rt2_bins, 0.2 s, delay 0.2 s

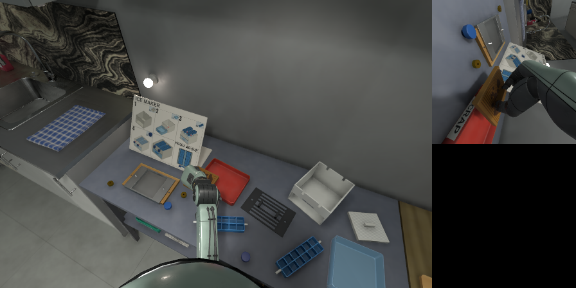R 619 -120 98, 44 -50 -75, 76 65 2, 19, tips 19 31 148, 20 84 150, 8 54 76, -14 52 67. Base. Head -18 47. Camera 106 -25 881, 65 -21 -73, -31 -95 0

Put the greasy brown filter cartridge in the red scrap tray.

0 130 99 123 128 128 125 247 128 128 128 128 128 128 128 128 128 128 128 128 128 128 128 128 128
